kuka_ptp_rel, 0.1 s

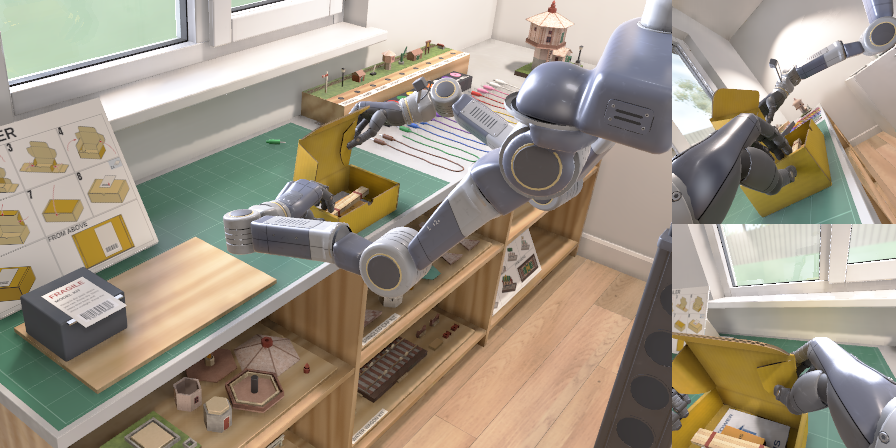R joints 14 33 -7 72 55 -59 -6, 646 -120 895, 16 72 -67, 97 2 25, 2, tips 15 39 123, 21 57 125, 4 56 124, -13 55 122, -27 55 109. L joints 12 42 -7 35 88 -93 -104, 559 65 823, 5 -73 -68, -5 68 -73, 15, tips 15 -32 124, 21 -62 126, 5 -62 126, -13 -63 121, -28 -65 109. Torso joints 547. Base. Camera -250 1116 1572, 51 -70 -50, -78 -62 6

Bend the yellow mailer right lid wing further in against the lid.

R: GRIP(0.0)
R: SET_thumb({thumb_x 2.0, thumb_y 9.0, thumb_z -4.0})
R: SET_index({index_x 0.0, index_y -4.0, index_z -2.0})
R: SET_middle({middle_x 0.0, middle_y -2.0, middle_z -1.0})
R: SET_ring({ring_x 0.0, ring_y -1.0, ring_z 0.0})
L: PTP_REL {A1 0.24, A2 -0.01, A3 0.07, A4 1.10, A5 -0.05, A6 -0.30, A7 1.06}
L: GRIP(15.7)
